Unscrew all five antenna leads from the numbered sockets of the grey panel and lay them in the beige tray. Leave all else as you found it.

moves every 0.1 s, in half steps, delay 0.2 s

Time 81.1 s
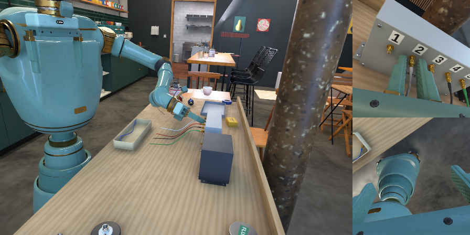C520 R424525399501600500450501414110e364486363 L536583468590537475483478404016e485539552

L500496502613498479500
L500496502607498480500
L498496502590498482500
L498498502564498487495
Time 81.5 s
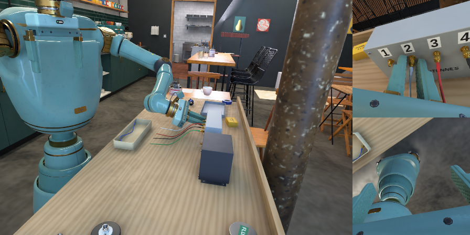C520 R424525399501600500450501414110e364486363 L535583469595529509487567427016e485538530

L500498502534500493500
L500498502511500498496
L500498502500500500497
hold
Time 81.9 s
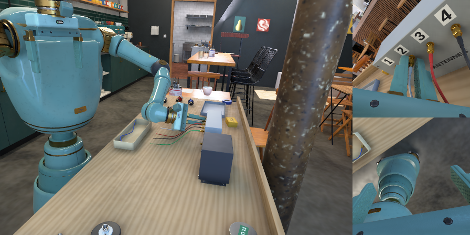C520 R424525399501600500450501414110e364486363 L535583469597519517491587451009e483540524

L498498500498500500497
hold
hold
L498498500496500499500
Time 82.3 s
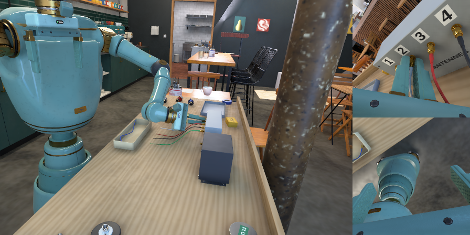C520 R424525399501600500450501414110e364486363 L535583469597519517491586450008e483540524

L498500500477500503500e506492510
L498500500453500508500
L500500500423500516500
L500502500400500519500
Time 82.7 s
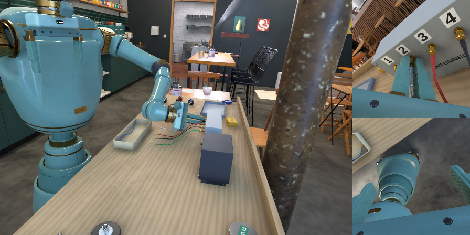C520 R424525399501600500450501414110e364486363 L535583469596525513489576436008e484539527

L500502500389500521500
L498500498387500521500e501498582
L498500498389498521500
L498498498389498523500
